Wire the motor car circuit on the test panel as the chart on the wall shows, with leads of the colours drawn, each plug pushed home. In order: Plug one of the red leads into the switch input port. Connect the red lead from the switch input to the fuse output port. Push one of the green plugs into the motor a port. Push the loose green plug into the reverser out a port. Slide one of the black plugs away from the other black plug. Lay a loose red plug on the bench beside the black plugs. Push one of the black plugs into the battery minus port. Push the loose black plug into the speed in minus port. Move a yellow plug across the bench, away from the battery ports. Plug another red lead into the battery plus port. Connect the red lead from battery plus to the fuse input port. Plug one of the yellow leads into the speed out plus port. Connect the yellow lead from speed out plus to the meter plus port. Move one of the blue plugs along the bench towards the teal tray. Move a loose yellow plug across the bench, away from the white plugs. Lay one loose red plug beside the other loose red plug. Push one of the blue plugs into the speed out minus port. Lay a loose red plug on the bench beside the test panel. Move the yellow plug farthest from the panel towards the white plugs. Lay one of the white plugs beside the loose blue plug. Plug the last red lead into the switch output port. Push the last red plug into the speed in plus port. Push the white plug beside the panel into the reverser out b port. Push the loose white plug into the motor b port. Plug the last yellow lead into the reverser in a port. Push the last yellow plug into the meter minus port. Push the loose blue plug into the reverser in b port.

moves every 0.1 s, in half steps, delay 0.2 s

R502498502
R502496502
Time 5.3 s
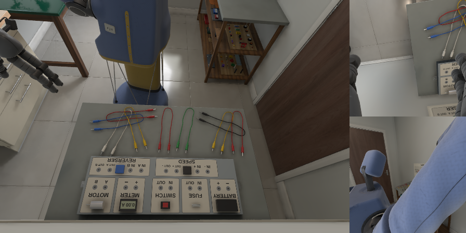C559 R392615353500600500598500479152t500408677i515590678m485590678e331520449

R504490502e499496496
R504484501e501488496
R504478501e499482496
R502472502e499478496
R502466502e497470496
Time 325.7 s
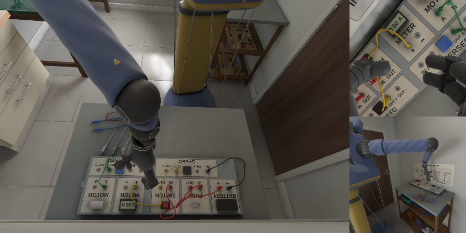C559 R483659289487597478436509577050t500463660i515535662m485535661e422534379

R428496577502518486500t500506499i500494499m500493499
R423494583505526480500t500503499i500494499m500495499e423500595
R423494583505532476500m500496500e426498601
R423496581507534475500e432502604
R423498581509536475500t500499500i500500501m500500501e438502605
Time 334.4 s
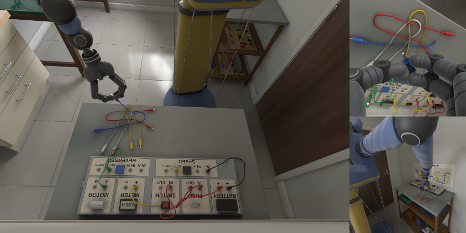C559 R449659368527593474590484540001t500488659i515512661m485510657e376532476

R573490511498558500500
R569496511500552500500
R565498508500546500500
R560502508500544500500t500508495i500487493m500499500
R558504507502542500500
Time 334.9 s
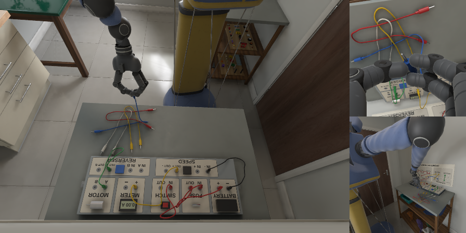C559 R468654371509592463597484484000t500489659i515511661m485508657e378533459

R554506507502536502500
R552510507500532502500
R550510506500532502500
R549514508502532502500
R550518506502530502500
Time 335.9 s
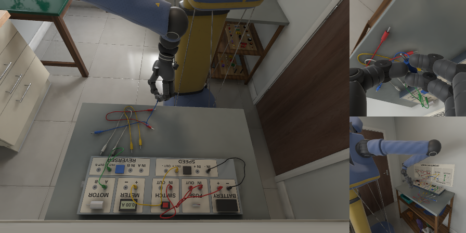C559 R498662374484593466565483425000t500489659i515511661m485507656e413543389

R578574506e601562436
R564572506e585544452
R550568504e578518458
R532560504e549512476
R516550504i500487492m500501501e514520500
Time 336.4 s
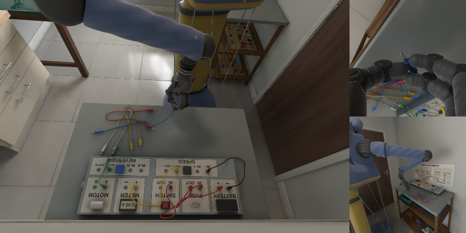C559 R516680375482592466562484423000t500489659i515511661m485507656e444556365

R503530504e488518513
R499510504e482508514
Rt500508496e485502510
Rt500505497i500489493m500503502
hold
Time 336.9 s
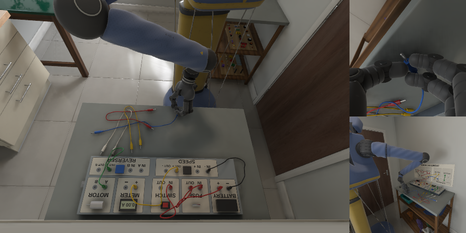C559 R522694376482592466562484423000t500489659i515511661m485507656e453561362

hold
hold
R502500502
R502504502
R502506502
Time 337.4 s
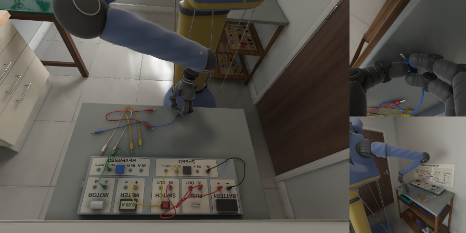C559 R522694375482592466562484423000t500489659i515511661m485507657e452560362

R501506504
R501506504
R504506502i500488493
R502496502t500506497i500487492
Rm500502502
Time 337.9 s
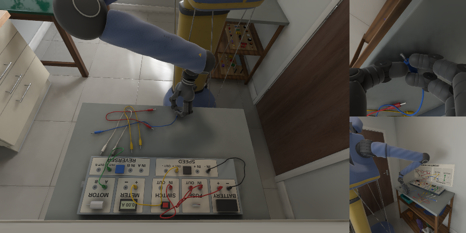C559 R522695375482592466562484423000t500489659i515511660m485507657e452562362

hold
hold
hold
hold
R503496504500500502500t500503499i500493496m500501501
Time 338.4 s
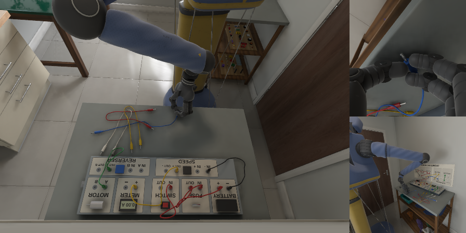C559 R522695375483593466562484423000t500489659i515511660m485507657e451562363

Rt500499500i500499500m500500499
Rt500498500i500501500m500502500
Rt500497500i500503500m500503501
Rt500497500i500504500m500505501
Rt500492500i500508499m500509501
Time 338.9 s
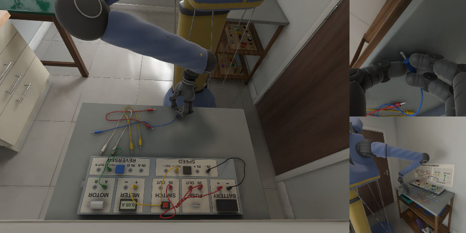C559 R522695375482592466562484423000t500487659i515512661m485508656e453562362

Rt500491499i500508499m500510502
Rm500508502
Rt500497500m500505502
hold
hold
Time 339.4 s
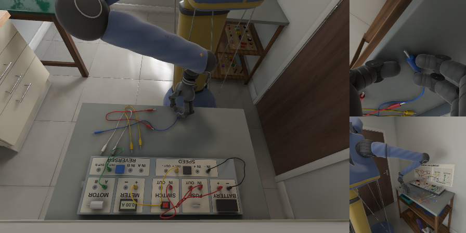C559 R522695375482592466562484423020t500477658i515521660m485519659e453562362

hold
R502496502
hold
R502492502
R502488502
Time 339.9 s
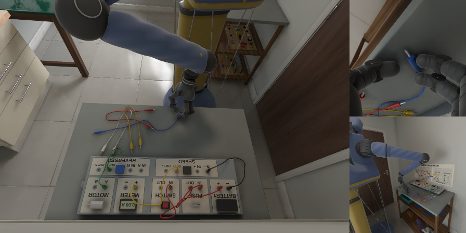C559 R522695375482592466562484423022t500477659i515522660m485521660e453562362

R502480502
R502468502
R504454502e495466493
R504438502e511436479
R504428502e519420474
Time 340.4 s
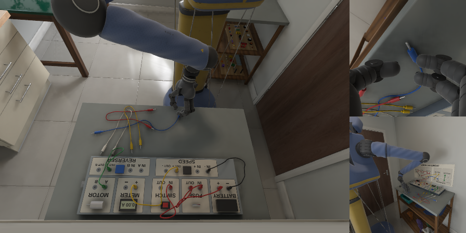C559 R522691375482592466562484423022t500477659i515522660m485521660e452559362

R504422502e523408475
R502438502e521420480
R502468502e509460493
R502492502e498490500
hold
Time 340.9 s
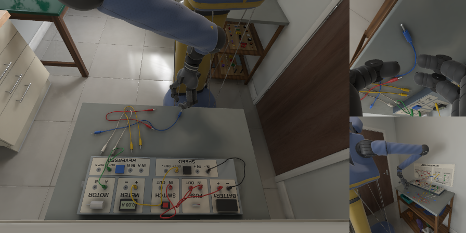C559 R522673376483592466562484424022t500477659i515522660m485521660e459539355

hold
hold
hold
R506496503
hold
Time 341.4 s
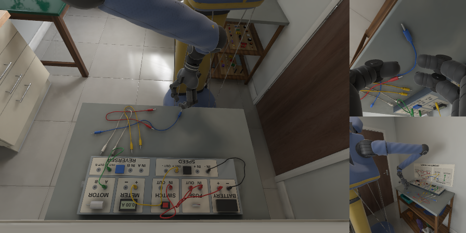C559 R522673375482592466562484423022t500477659i515522660m485521660e460538354

hold
hold
R494470497t500501500i500499500
R485442490
R467436478500494500500
